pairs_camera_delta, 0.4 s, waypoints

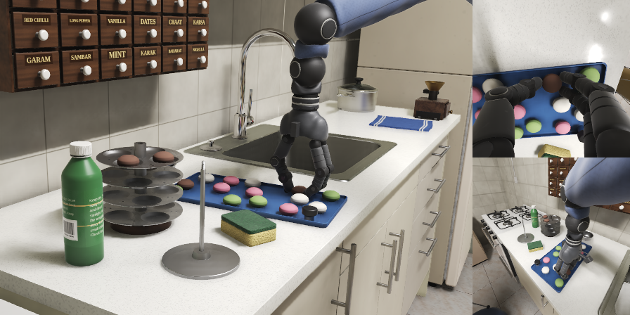R 145 65 1238, -3 97 25, 84 16 -52, 31, tips 0 -28 176, 15 25 178, -15 26 178. Camera 1307, 4 -97 -25

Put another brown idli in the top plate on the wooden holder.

position x=-15 y=-33 z=-17 rotation rx=+0.0 ry=-0.3 rz=-0.1 grip=-16 thumb thumb_x=+0 thumb_y=+8 thumb_z=-2 index index_x=+0 index_y=-5 index_z=-2 middle middle_x=+0 middle_y=-6 middle_z=-1
